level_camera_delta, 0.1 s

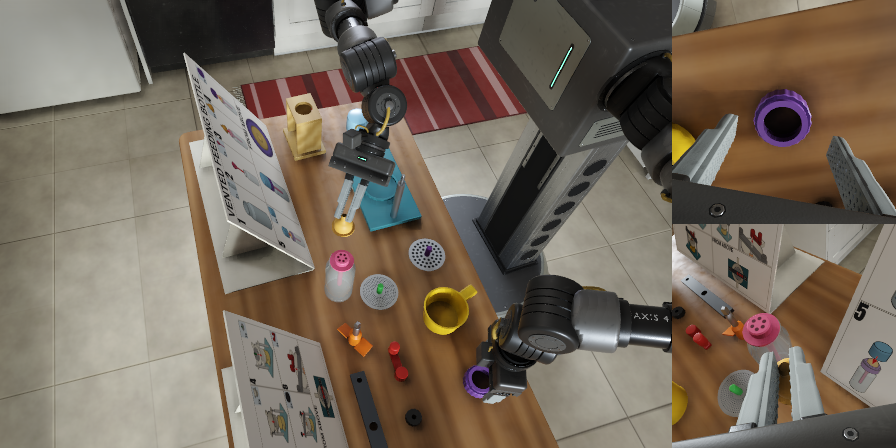R 51 806 524, -31 62 -73, -92 0 39, 11. L 315 919 261, 0 100 0, -13 0 -99, 77. Camera 983, 4 85 53, 100 -4 0

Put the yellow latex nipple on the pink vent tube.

R511471501501500500489 L500500500
